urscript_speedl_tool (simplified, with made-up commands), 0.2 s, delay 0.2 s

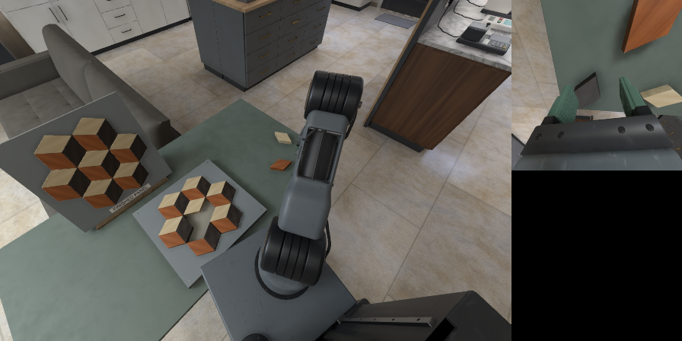R 220 698 582, -1 100 0, -90 -1 45, 68. Base. Camera 1600, 0 82 57, 100 0 0

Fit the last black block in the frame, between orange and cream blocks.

speedl(in_tool([-0.040, -0.025, 0.034, 0.00, -0.02, 0.03]), a=5)
rq_move(71)
set_base([0.000, 0.000, 0.00])
